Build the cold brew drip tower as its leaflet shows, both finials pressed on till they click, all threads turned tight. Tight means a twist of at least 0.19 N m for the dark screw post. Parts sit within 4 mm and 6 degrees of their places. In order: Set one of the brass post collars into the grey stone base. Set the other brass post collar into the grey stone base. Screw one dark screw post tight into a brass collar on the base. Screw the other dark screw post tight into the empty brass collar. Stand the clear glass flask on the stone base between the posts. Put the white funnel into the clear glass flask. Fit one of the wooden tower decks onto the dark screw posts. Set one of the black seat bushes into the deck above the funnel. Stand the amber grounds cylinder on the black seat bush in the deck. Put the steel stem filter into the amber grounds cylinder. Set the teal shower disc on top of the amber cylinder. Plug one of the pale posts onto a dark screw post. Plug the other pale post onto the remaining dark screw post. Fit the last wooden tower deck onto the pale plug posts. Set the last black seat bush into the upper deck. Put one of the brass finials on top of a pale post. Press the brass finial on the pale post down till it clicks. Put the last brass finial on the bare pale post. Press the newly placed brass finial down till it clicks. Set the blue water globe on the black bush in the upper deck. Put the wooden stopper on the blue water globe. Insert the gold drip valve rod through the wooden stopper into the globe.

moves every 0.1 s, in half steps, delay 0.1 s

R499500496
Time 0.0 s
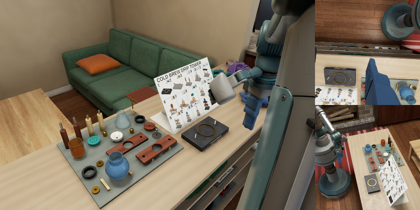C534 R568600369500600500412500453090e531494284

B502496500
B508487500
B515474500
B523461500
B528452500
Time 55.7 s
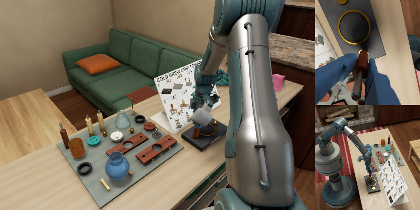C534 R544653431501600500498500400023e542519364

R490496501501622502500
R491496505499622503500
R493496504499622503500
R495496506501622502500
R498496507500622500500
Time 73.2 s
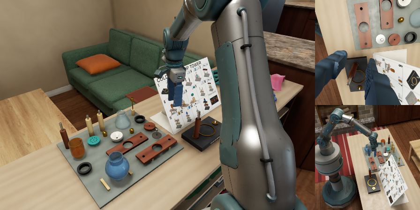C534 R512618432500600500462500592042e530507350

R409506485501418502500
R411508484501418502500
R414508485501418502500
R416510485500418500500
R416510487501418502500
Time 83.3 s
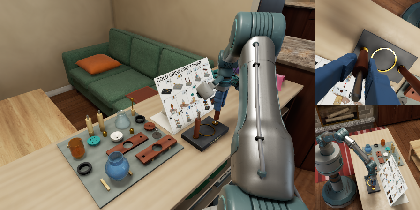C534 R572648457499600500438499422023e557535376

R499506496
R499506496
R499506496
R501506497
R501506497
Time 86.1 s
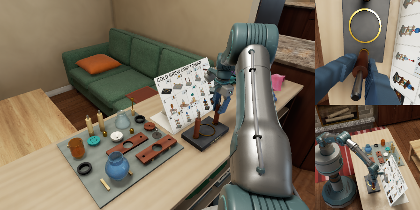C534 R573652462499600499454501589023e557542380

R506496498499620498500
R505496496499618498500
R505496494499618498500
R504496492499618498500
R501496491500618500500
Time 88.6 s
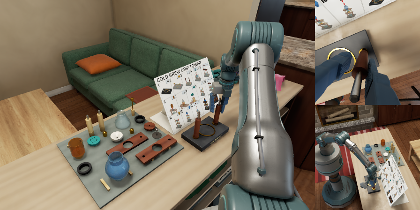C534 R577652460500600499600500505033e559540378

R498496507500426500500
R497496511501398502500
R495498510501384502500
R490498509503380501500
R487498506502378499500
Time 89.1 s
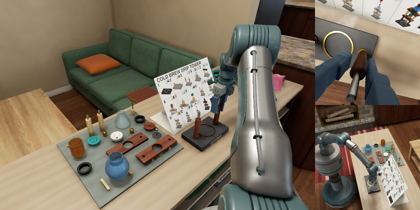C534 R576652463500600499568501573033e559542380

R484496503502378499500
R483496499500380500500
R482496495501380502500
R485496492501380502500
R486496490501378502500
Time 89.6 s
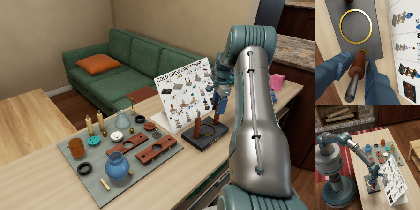C534 R572653463500600499469501595033e557543380

R488496487500378500500
R489498485500380500500
R493496483501380502500
R496496480501380502500
R500496481501378502500
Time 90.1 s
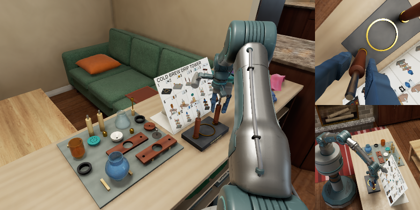C534 R570652461500600499402500518033e555540379

R502498480500378500500
R505496484500380500500
R508496485500380500500
R512496486500380500500
R515498487500378500500
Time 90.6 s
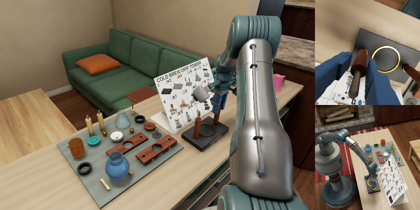C534 R571652457500600500429500429033e556537377

R517498493500378500500
R516498497500380500500
R515496500500380500500
R512496505500378500500
R509496508500382500500
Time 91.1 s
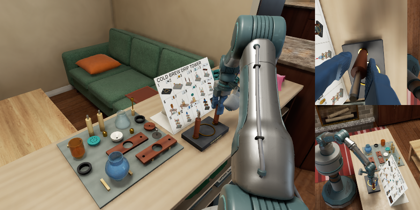C534 R575652456499600500539500408033e558537376

R505498509500392500500
R502496508502410499486
R500496506502448499500
R497496503502482499500
hold
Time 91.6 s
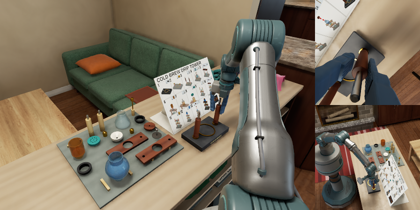C534 R577653458500600499591500458024e559539378

hold
hold
R496496499502510499494
R495496497502540499500
R492496494502574499500
R489496493502602499500
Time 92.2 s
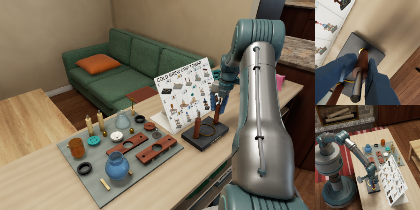C534 R576653458500600499582500443023e559539378

R487496493500616500500
R486496494500622500500
R484496497500624500500
R485496500500624500500
R484496503500624500500
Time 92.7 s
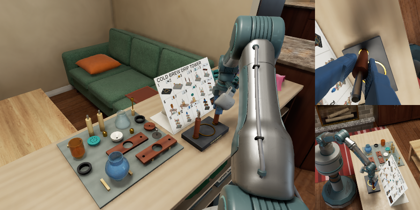C534 R574653457500600500495500400023e558537377

R485496505500624500500
R487496506500624500500
R490496509500622500500
R490496509501622502500
R493496511501622502500
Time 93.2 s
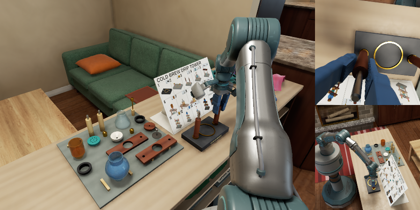C534 R571653458501600499410500457023e556538378

R495496512500624500500
R499496511502624499500
R501496510502624499500
R505496509502622499500
R506496506502622499500
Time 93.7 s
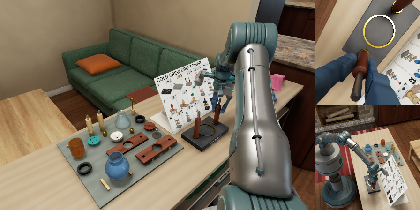C534 R572653461500600499419501559023e556541379

R508496506502622499500
R508496504501622497500
R508496500501622497500
R508496498499622498500
R509496495499624498500
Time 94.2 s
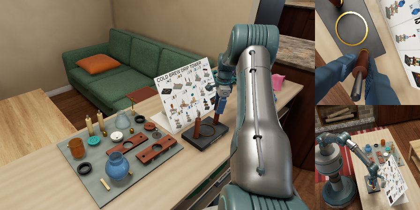C534 R574653462499600500513501599023e558542380

R506496494499624498500
R505496490499622498500
R503496491499620498500
R501496489499610498500
R499496490500590500500
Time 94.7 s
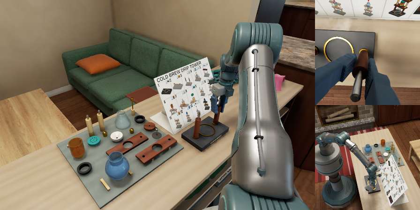C534 R577653461500600500589500546023e559541379

R498496494500554500500
hold
hold
R499496498
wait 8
R499496498500500500510
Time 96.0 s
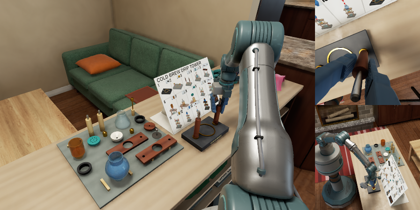C534 R577653460500600500600500506023e559540378

R497496499
R496496499
hold
R496498499500490500500
R497498503500458500500
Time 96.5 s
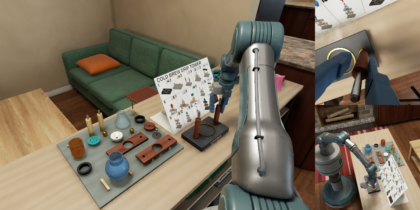C534 R577653460500600500600500506033e559540378

R496498508500424500500
R495496512500396500500
R495496510501384502500
R490496509501380502500
R487498506503380501500
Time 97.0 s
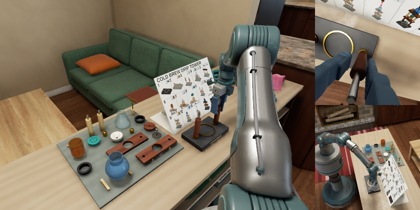C534 R576653463500600499567501574033e559543380

R484496503502378499500
R483496499502378499500
R484496495501378502500
R485498492501380502500
R486496490501380502500
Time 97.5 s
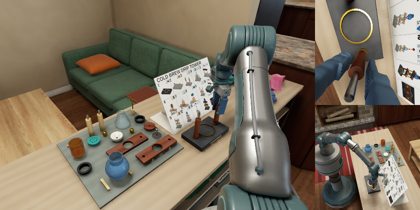C534 R572653463500600499466501594033e557543380

R488496487500380500500
R488496483500380500500
R492498482501378502500
R496496480501378502500
R500496481501380502500
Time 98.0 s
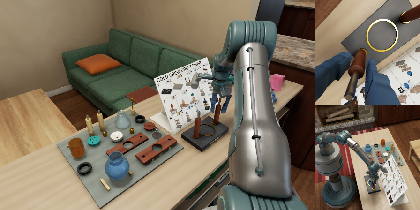C534 R570653460500600500401500515033e555540379

R503496482500380500500
R507498483500380500500
R510498484500378500500
R512496486500378500500
R513496489500378500500
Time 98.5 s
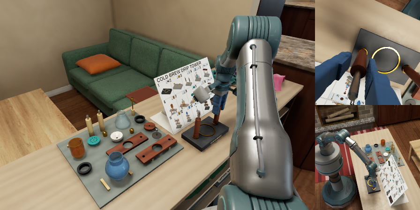C534 R571653457500600500439500420033e556537377

R515496493500380500500
R516498497500380500500
R515498500500380500500
R512498505500378500500
R509496508500382500500
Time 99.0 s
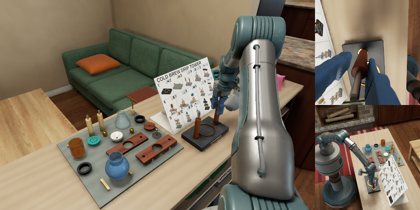C534 R575653456499600499541500409033e558537377

R505496509502394499500
R503496510502414499486
R498496507502452499500
R497496503502484499500
R496496499502498499500
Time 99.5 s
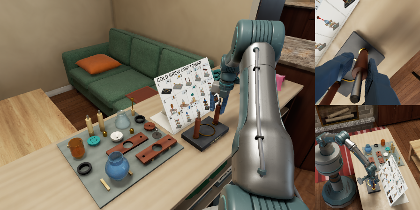C534 R577653458500600499590500457029e559539378

hold
R496496499
R496496499502512499494
R492496496502544499500
R492496494502580499500
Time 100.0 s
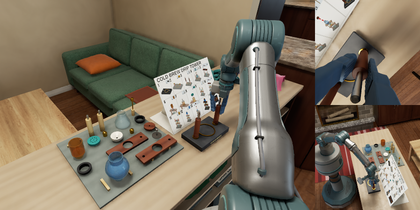C534 R577653458500600499589500454023e559539378

R489496493500606500500
R486496494500618500500
R484496495500622500500
R484496497500622500500
R484496501500622500500
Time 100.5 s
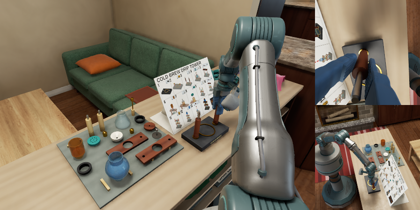C534 R574653457500600500514500401023e558538377

R484496503500624500500
R485496505500624500500
R486496509500624500500
R488496510500622500500
R491496511500622500500
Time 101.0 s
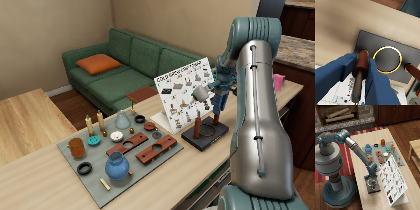C534 R571653458501600499419500441023e556538377

R493496513501622502500
R495496512503624501500
R500496513502624499500
R502496512502624499500
R503496510502624499500
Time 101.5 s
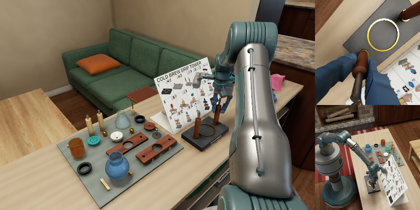C534 R571653461500600498409501542023e556541379

R505496509502624499500
R508496506502622499500
R508496504501622497500
R509496501501624497500
R508496498499624498500
